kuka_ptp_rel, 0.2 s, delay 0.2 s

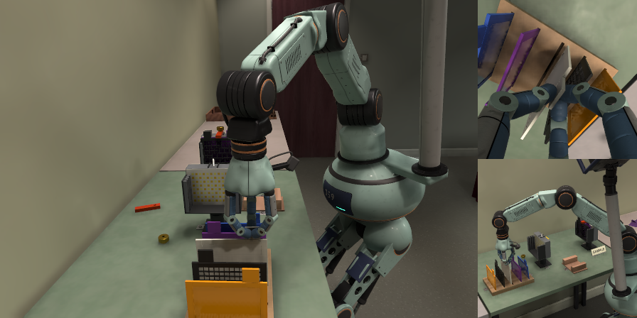R joints -33 40 67 -7 68 -29, 499 321 920, -2 -4 -100, 44 90 -5, 2, tips 0 -9 146, 8 6 145, -7 6 145. Torso joints 217. Base. Camera 693 779 1222, -34 -89 -31, -93 37 -4

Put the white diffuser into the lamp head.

PTP_REL {A1 1.13, A2 -2.76, A3 -3.86, A4 1.23, A5 6.63, A6 7.42}
GRIP(0.1)
SET_index({index_x -1.7, index_y 0.2, index_z -0.9})
SET_middle({middle_x 1.2, middle_y -0.3, middle_z -0.6})
